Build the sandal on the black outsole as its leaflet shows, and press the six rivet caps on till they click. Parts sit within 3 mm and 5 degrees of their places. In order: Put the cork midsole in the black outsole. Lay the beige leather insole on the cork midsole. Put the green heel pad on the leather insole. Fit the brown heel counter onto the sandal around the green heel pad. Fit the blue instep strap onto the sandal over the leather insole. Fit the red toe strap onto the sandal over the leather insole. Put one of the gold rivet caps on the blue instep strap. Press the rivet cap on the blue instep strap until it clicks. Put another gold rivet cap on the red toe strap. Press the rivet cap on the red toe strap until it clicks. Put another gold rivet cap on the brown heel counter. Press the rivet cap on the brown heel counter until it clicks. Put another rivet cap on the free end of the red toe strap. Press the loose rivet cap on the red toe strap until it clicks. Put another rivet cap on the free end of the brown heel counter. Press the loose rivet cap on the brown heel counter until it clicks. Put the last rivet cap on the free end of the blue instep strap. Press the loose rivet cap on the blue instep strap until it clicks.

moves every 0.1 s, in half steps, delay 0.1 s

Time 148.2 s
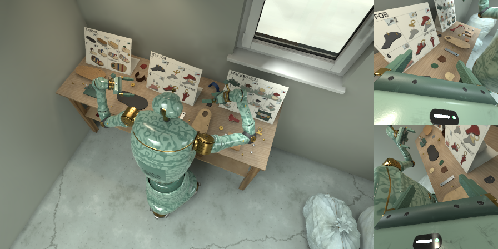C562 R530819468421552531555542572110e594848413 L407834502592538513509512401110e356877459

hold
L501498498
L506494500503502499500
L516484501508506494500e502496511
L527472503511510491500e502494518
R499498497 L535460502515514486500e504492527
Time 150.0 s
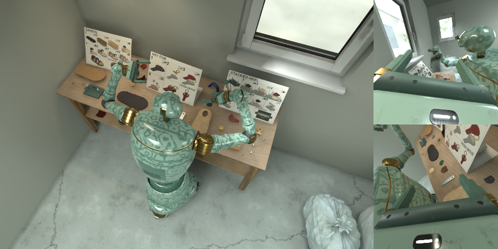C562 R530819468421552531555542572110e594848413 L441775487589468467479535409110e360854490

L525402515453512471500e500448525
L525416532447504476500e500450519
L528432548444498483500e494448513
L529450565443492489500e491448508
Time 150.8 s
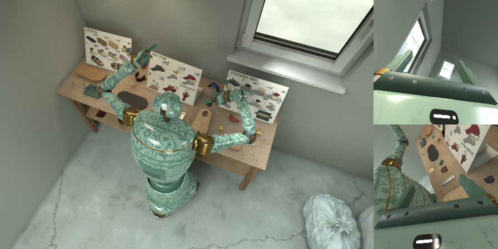C562 R530819468421552531555542572110e594848414 L452750505576435505483474405110e358835495

L506524576454478503500e488470492
L500530568461478503500e489472490
L495528558467480504500e491476490
L493526544475482506500e492484493
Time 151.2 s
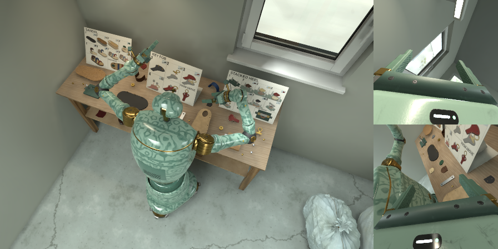C562 R530819468421552531555542572110e594848413 L453755523573443539499442418110e355828493

L493522533481486506500e496486494
L495516521486492504500e499494497
L497506509494496500500e497494497
L499502502498498499500e500498500
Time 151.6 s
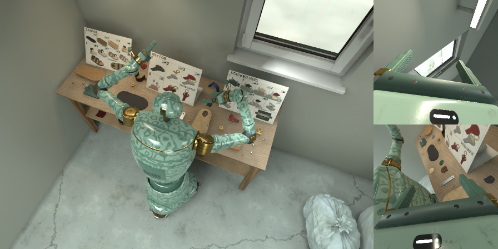C562 R530819468421552531555542572110e594848413 L451759529570451551507433426110e354827492

hold
hold
hold
hold
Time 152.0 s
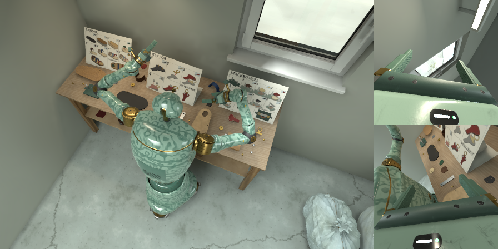C562 R530819468421552531555542572110e594848414 L451759530570451552507432427110e354827492

hold
L499498497
hold
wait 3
L497502508496498501500
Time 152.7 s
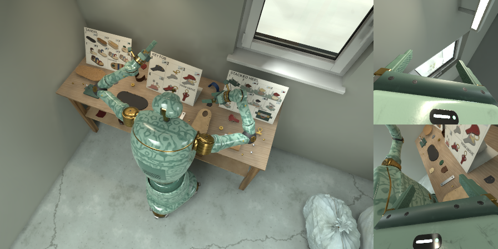C562 R530819468421552531555542572110e594848414 L451759530570451552507432427110e354827492

L493512533487492500500
L482528572475484500500
L470554612460476499500
L453584643447466501500e508498507
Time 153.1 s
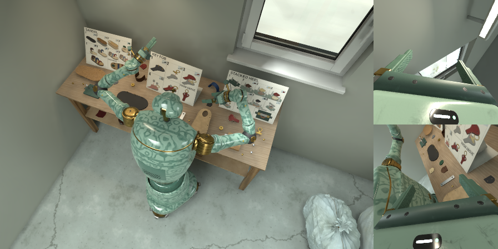C562 R530819468421552531555542572110e594848414 L448765544564461567513421441110e355827493

L437618660435456505500e506492506
L414652663425448508500e511492510
L393684652418442512500e509490510
R500500500 L371708623413436519500e513492513
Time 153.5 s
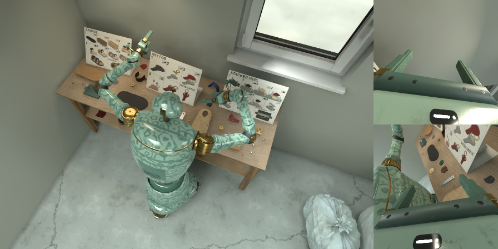C562 R530819468421552531555542572110e594848413 L431795577536506593528404495110e356825494

L351716584411434526500e514492513
L338712542411436531500e514492513
L330690501414438534500e514490513
L331662468418442535500e514490513
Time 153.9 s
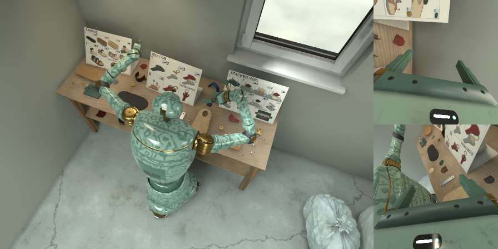C562 R530819468421552531555542572110e594848413 L403833589494558581532424557110e358824496

L342626444423448535500e513490511
L354590431431456534500e510490508
L372560429441462530500e511490510
L394536434449468525500e510488508
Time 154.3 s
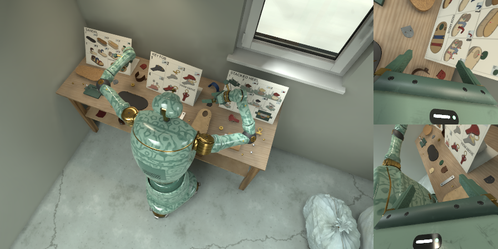C562 R530819468421552531555542572110e594848413 L369859576454584529515476596110e360822498

L418520444459476520500
L440508458471484516500
L463502472482490511500
L483500488
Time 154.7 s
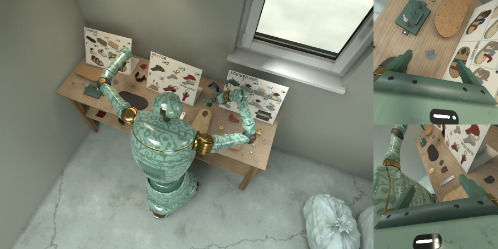C562 R530819468421552531555542572110e594848413 L356863567443582503504499600110e361821498

hold
hold
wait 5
L501524498
L501548498
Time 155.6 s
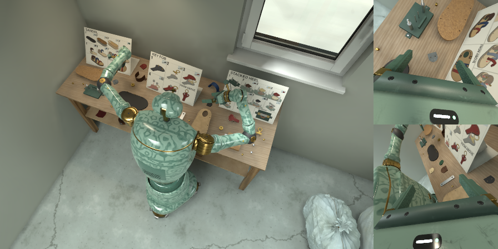C562 R530819468421552531555542572110e594848413 L355863567443582502504500600110e361821499

L498560499
L500554500
L501534498
hold
